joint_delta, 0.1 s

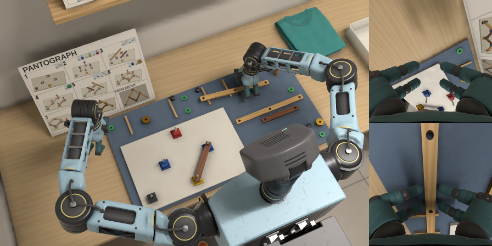R joints 89 39 -111 78 -83 67 43, 544 -218 837, 0 5 -100, -100 10 0, 25, tips 19 -20 109, 19 21 109, -19 21 109, -19 -21 109. L joints 108 66 -112 93 -83 84 -5, 493 372 958, 0 0 -100, 87 -50 0, 32, tips 19 23 109, 19 -26 111, -19 -26 111, -19 25 110. Torso joints 688. Base. Camera -139 309 2242, 41 -16 -90, -39 -92 -1

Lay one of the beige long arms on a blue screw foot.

R500500500500500500500495t500505501i500495500m500495500r500505500 L500500500500500500500494t500498499i500503498m500502498r500497499 B500500500
